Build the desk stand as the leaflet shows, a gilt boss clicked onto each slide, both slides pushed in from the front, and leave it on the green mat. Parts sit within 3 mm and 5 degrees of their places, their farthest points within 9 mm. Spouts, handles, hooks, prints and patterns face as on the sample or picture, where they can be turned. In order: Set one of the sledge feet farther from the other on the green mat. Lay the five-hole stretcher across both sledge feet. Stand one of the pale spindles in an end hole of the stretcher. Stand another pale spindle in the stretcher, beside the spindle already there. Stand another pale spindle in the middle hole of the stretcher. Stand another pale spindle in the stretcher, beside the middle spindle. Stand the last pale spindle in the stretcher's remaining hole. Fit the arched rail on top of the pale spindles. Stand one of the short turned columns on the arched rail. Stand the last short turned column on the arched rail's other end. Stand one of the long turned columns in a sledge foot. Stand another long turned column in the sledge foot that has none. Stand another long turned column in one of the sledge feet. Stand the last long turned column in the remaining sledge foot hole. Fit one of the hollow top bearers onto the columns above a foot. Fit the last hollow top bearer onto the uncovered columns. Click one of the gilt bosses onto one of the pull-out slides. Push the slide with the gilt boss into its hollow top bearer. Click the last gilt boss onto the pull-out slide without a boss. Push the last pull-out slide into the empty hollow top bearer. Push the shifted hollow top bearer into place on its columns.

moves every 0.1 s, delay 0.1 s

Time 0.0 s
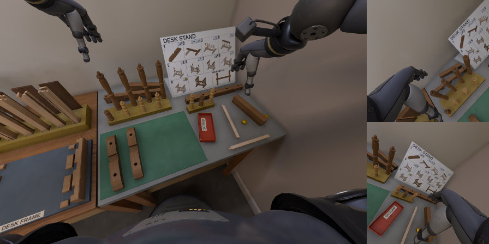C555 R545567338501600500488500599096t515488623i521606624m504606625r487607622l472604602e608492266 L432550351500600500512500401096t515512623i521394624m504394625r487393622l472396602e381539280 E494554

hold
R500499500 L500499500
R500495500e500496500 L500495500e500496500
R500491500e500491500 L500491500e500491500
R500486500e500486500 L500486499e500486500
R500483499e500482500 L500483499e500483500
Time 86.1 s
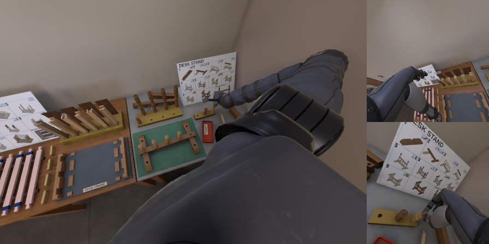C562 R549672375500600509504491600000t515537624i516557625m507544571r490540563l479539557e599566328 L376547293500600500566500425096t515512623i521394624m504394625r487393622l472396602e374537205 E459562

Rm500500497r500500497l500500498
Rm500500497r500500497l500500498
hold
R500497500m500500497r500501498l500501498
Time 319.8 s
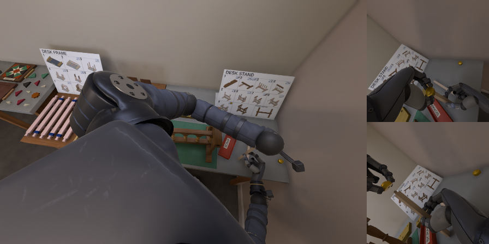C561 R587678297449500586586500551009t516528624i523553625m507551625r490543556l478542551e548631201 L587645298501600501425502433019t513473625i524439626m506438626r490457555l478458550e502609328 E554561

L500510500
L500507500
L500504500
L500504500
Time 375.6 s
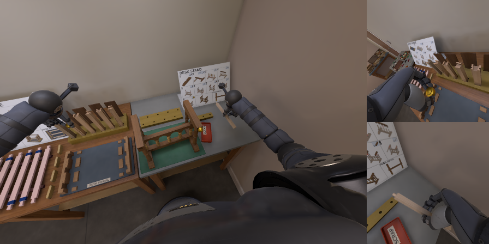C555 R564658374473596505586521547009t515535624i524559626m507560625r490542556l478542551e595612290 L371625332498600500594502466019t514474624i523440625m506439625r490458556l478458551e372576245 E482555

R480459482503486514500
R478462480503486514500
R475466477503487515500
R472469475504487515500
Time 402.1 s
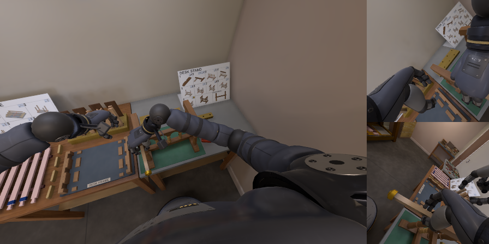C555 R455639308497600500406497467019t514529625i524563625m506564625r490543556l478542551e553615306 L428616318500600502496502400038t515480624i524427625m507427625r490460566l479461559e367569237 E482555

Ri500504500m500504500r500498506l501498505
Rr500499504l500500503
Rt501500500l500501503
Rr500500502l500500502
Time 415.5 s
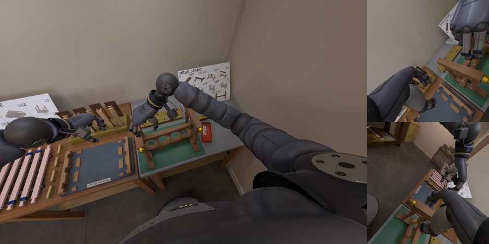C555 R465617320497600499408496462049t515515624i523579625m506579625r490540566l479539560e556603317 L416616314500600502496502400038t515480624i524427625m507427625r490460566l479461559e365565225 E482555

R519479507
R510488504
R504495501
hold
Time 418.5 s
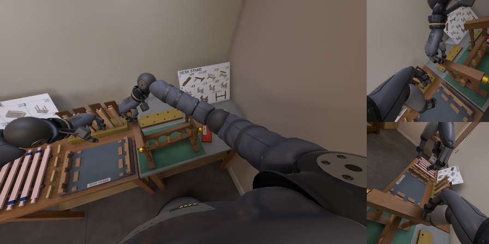C555 R439632344497600500402497479000t515541624i523550625m506550625r490540566l479539559e533599317 L416616314500600502496502400038t515480624i524427625m507427625r490460566l479461559e365565225 E482555

Rt502513495i498494498m500494497l501501497
Rt501502499i499498499m501499500r500500497l501501497
R500501500t500501500i500499500m500500501r500500497
R501502500t500501499r500500497l500500498
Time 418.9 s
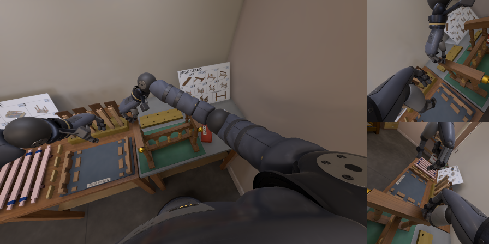C555 R439632344497600500402497479000t515542624i523550625m506549625r491540562l479540556e533599317 L416616314500600502496502400038t515480624i524427625m507427625r490460566l479461559e365565225 E482555

R501504500m500499499r499501498l500500498
R502506500m500499499l500500499
R502509500
R503510500t502518494i497491496m500492496r500500501l500500501
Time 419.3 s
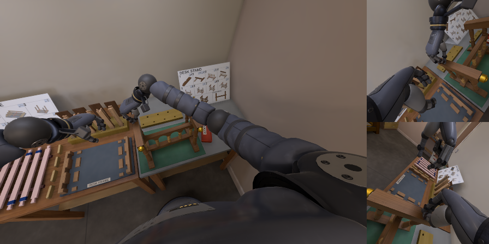C555 R439634344497600500402497479000t515541623i524550625m506550625r490541560l479540554e533600317 L416616314500600502496502400038t515480624i524427625m507427625r490460566l479461559e365565225 E482555

R503512500500500499500t504532484i495484492m499485491r500501500
R503516501t506538477i494480489m498482488r500501498l500501499
R503518502l500501498
R504520503t506534478i494483490r500501497
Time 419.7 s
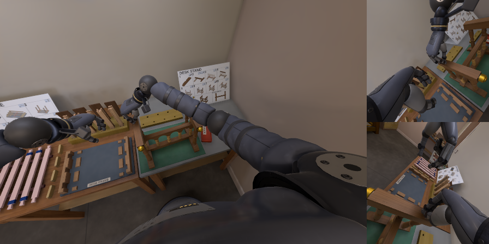C555 R439635344496600500402496479000t515547622i523547624m506548624r490542559l478541554e533600318 L416616315500600502496502400038t515480624i524427625m507427625r490460566l479461559e364565226 E482555

R504520503l500501498
Rr500501498
R504520504i495485492
hold
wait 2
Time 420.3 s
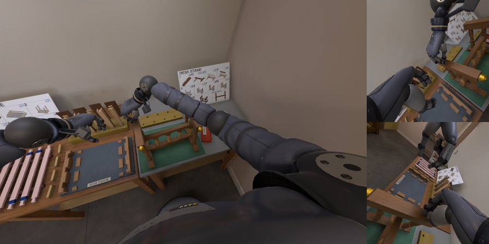C555 R439635345495600500402495479000t514547622i523546624m506548624r490543556l478542551e533601318 L416616315500600502496502400038t515480624i524427625m507427625r490460566l479461559e364565227 E482555

R504520503
R504520502
R505520501
R505520501
R505520500
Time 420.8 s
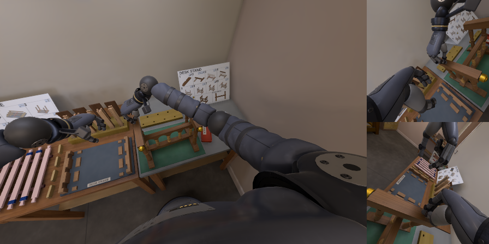C555 R439635344495600500402495479000t514547622i523546624m506548624r490543556l478542551e533601318 L416616315500600502496502400038t515480624i524427625m507427625r490460566l479461559e364565227 E482555

hold
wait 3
R504520501
R504520500
R504519500
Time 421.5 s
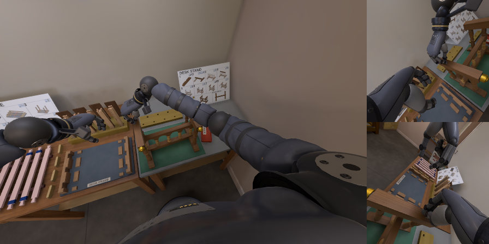C555 R440635343495600500402495479000t514547622i523546624m506548624r490543556l478542551e534601317 L416616315500600502496502400038t515480624i524427625m507427625r490460566l479461559e364565226 E482555

R504516501
R504512502
R504507502i495484491
R503503502
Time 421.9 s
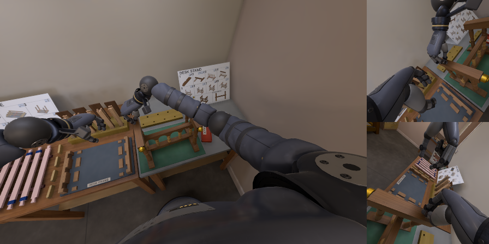C555 R440634343496600500402496479000t514547622i523547624m506548624r490543556l478542551e534601317 L416616315500600502496502400038t515480624i524427625m507427625r490460566l479461559e364565226 E482555

R502501502
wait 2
R501501500
Rt506530482i495484492m499485491r500501499l500500499
Rt503523487i497489494m498489493r500501498l500501498
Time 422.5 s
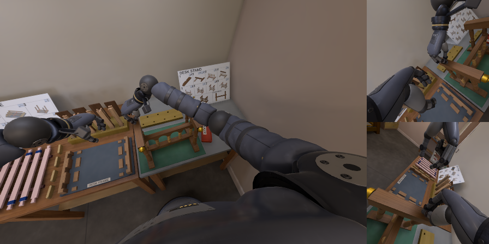C555 R441634343497600500402497479000t515547622i523548624m506547624r490543556l478542551e535601317 L416616314500600502496502400038t515480624i524427625m507427625r490460566l479461559e365565225 E482555

Rt502515492i498493497m499493496
R501500498t500507496i498498499m498497499r499501498l500501498
R502498495t499498499i499502501m498501501r499501498
R504496489t500495500i500502501m501503501r500500501l501499501
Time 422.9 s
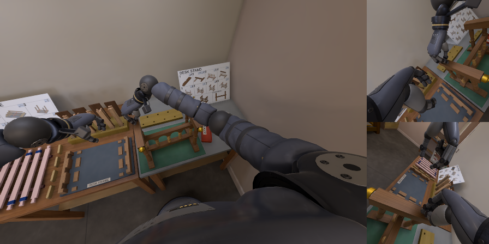C555 R441634343498600500402498480000t515547621i525548624m504548624r490544554l477543549e535601317 L416616314500600502496502400038t515480624i524427625m507427625r490460566l479461559e365565225 E482555

R507495482i500501501m500502501r500499503l501498503
R510496474r500498505l501498504
R513498469m500501501l501499504
R513499466r500499503l501499503
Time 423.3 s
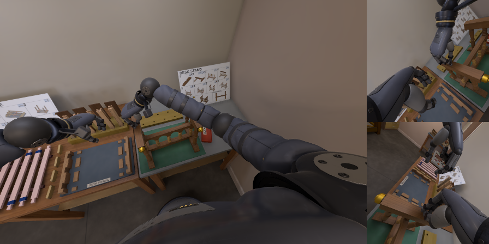C555 R444633335497600500402498480000t515543621i526551626m504550625r490542557l478541551e539604315 L416616314500600502496502400038t515480624i524427625m507427625r490460566l479461559e365565225 E482555

R513500467t500506498i499496498m500497498r500500502l501499502
R510502472t502521491i496489495m499490494
R508504478t503526487i496487494m499487492r500501498l500501498
R506504486t502515493i497492497m502493496l500501498
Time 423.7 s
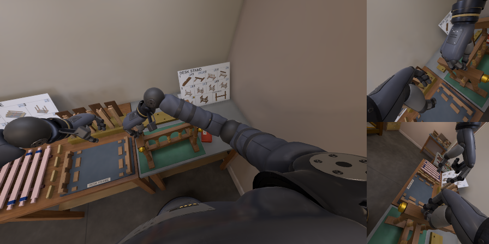C555 R449633322497600500402497480000t515546620i525548625m502548624r490542560l479540554e546609312 L416616314500600502496502400038t515480624i524427625m507427625r490460566l479461559e365565225 E482555

R504504492t500499500i498500500m501500500r500501497l500501498
R502503496t497490503i499502501m499505503r500501498l500501498
Rt498488504i500503501m500506504r500501498
Rt498489504r500499500l501500500
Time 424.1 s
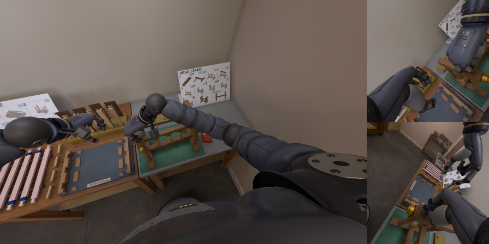C555 R451634318497600500402498480000t516553617i525548625m505544622r490543557l478541552e549611310 L416616314500600502496502400038t515480624i524427625m507427625r490460566l479461559e365565225 E482555

Rr500499502l501499502
Rt497490503i501502501r500499503l501499503
hold
Rr500499502
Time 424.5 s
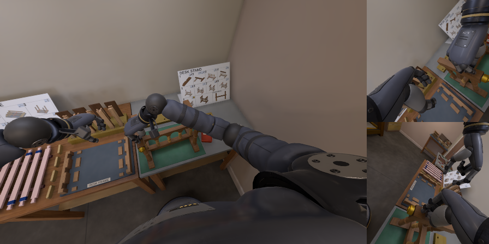C555 R451634318498600500402498480000t516552617i526549625m505544623r490542559l479541553e549611310 L416616314500600502496502400038t515480624i524427625m507427625r490460566l479461559e365565225 E482555

R500501500t496490503i501503501
R500502500i502503501l500499501
R500504500t496490503
R500506500m499506504
R500509500t495490502i502504501
R500512500m499507504
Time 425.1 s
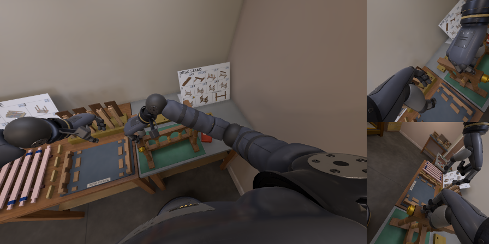C555 R451634318497600500402497480000t516551617i526547625m504544623r490541560l478540555e548611310 L416616314500600502496502400038t515480624i524427625m507427625r490460566l479461559e364565226 E482555

R501513500t495490502
R502514501i503506502
hold
hold
hold
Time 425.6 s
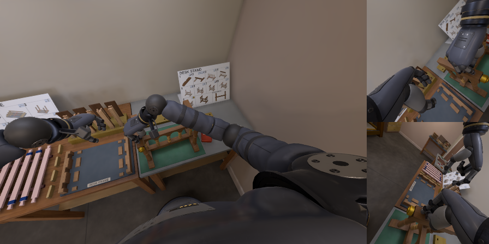C555 R450635318496600500402496480000t515549616i525546624m504543623r490541560l478540555e548611310 L416616315500600502496502400038t515480624i524427625m507427625r490460566l479461559e364565226 E482555

R502513502
R502511501
R501506501
R501500500m499508504
R500492500
R499482499t495493502i503505501m498507504
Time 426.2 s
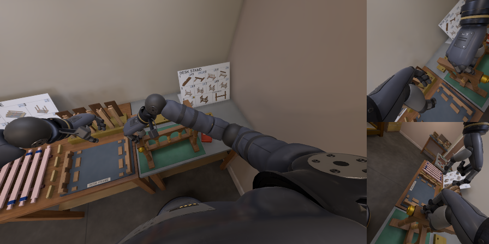C555 R450634318497600500402497480000t515549616i526548625m504544623r490541560l478540555e548611310 L416616314500600502496502400038t515480624i524427625m507427625r490460566l479461559e365565225 E482555

R499471499500500500500t495490502i501506501m499509503r500500501l501500501
R500465499t496481503i500515503m499518503r500500503l500500503
R501459500t499475503i500522502m500521500r500500504l500500503
R500455501t501481503i499517501m501519500l500500503
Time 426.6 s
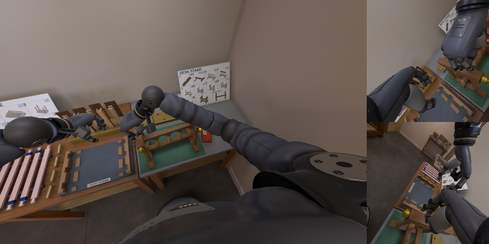C555 R450624317498600500402497480005t510536619i528555627m503557628r490541562l479540556e546607314 L416616314500600502496502400038t515480624i524427625m507427625r490460566l479461559e365565226 E482555

R500454501t502490502i499510498m502510498r500500502
R500457500t502497502i498506499m502504499r500500502e492474517
R500469500i498503499m502501499r500499501l500499501e498474517
R501481500t502501501i498501499r500499501e500482512
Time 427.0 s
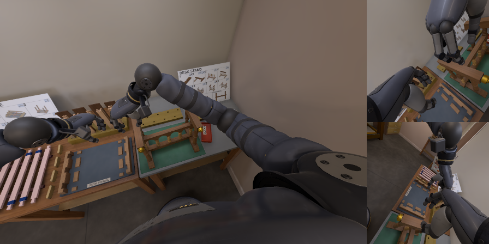C555 R450605317497600500402497480041t512518622i527574627m504575627r490541565l478540559e542598320 L416616314500600502496502400038t515480624i524427625m507427625r490460566l479461559e365565225 E482555

R501492500m501500499
hold
Rt501500501
Rt501500501
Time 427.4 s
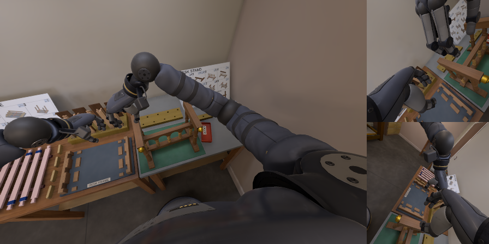C555 R450600318497600500402497480041t514519623i525574626m506575626r490540566l478539560e541593323 L416616314500600502496502400038t515480624i524427625m507427625r490460566l479461559e365565225 E482555

Rt501501501i499500499m500499500
hold
hold
hold
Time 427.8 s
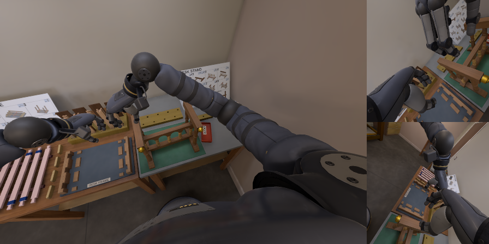C555 R450600318497600500402497480040t515519624i524574625m506574626r490540566l478539560e541594323 L416616314500600502496502400038t515480624i524427625m507427625r490460566l479461559e365565225 E482555

hold
hold
hold
hold
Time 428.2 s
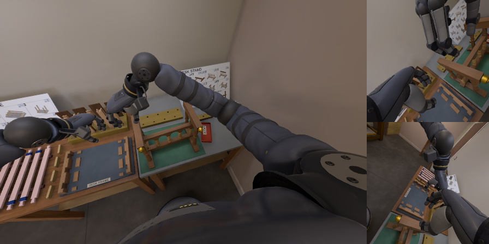C555 R450600318497600500402497480039t515519624i524574625m506574626r490540566l478539560e541594323 L416616314500600502496502400038t515480624i524427625m507427625r490460566l479461559e365565225 E482555

done
